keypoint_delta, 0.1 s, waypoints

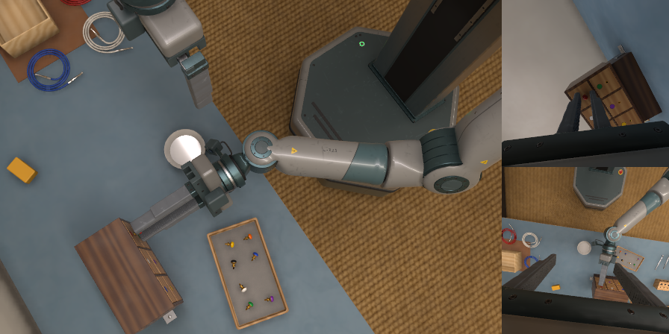R -103 601 281, 0 100 0, 56 0 -83, 128. L -197 870 76, -83 0 -56, 23 91 -35, 20. Camera 1803, 0 98 21, 100 0 0

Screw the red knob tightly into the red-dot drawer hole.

R500500499500500500500500500 L500501501501499499501499499
